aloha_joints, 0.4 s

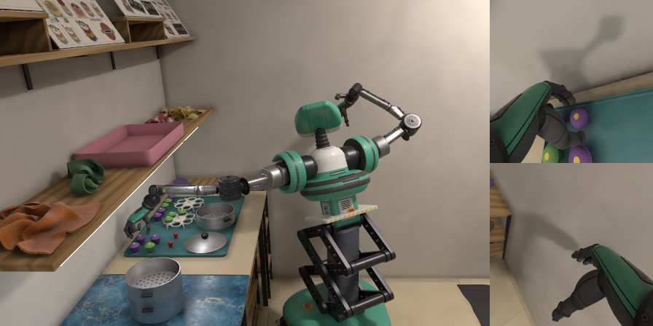R joints 45 110 19 117 111 -87 32, 418 -325 344, 1 0 -100, 100 0 1, 96, tips 15 -12 123, 21 106 124, 4 106 125, -13 107 122, -28 104 102. L joints 100 106 -86 57 71 -57 40, 275 877 55, -1 0 -100, -16 -99 0, 57, tips 15 -11 124, 24 -83 126, 6 -83 125, -10 -40 66, -21 -39 59. Torso joints 106. Base. Camera -1439 1052 885, 88 -36 -31, -41 -91 -8
[1.751, 1.850, -1.506, 1.002, 1.246, -0.998, 0.691, 0.59, 0.015, -0.011, 0.124, 0.024, -0.083, 0.126, 0.006, -0.083, 0.125, -0.010, -0.040, 0.066, -0.021, -0.039, 0.059, 0.794, 1.925, 0.336, 2.050, 1.936, -1.525, 0.564, 1.00, 0.015, -0.012, 0.123, 0.021, 0.106, 0.124, 0.004, 0.106, 0.125, -0.013, 0.107, 0.122, -0.028, 0.104, 0.102, 0.106, 0.000, 0.000, 0.000]

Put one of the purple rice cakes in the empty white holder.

[1.768, 1.846, -1.567, 1.002, 1.253, -0.957, 0.712, 0.48, 0.015, -0.016, 0.124, 0.024, -0.078, 0.126, 0.006, -0.078, 0.125, -0.010, -0.040, 0.066, -0.021, -0.039, 0.059, 0.797, 1.928, 0.342, 2.045, 1.942, -1.529, 0.562, 1.00, 0.015, -0.012, 0.123, 0.021, 0.106, 0.124, 0.004, 0.106, 0.125, -0.013, 0.107, 0.122, -0.028, 0.104, 0.102, 0.104, 0.000, 0.000, -0.001]
